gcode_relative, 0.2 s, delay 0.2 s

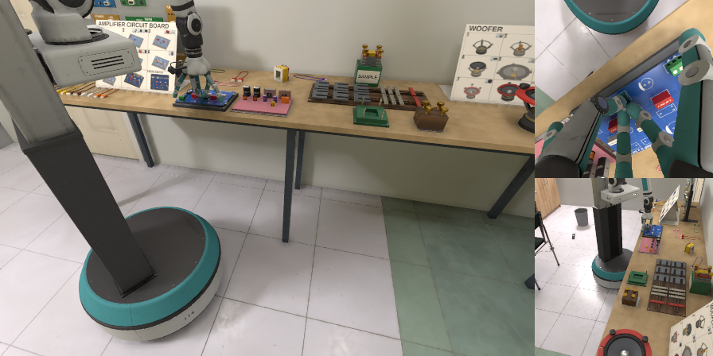R 413 63 830, 0 0 -100, 82 57 0, 3, tips 0 -9 147, 98 -32 140, 7 8 147, -6 8 147, -98 -32 140. Base. Camera -81 -889 1239, 52 58 -63, 74 -67 -1

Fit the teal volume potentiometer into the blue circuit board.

G91 G1 X0.0 Y0.0 Z0.0 A0.0 B0.0 C0.0 S10.5
M100 (index) 5.7 -2.4 -3.4
M100 (middle) -1.3 -1.2 -0.1
M100 (little) -4.3 -1.5 -3.1
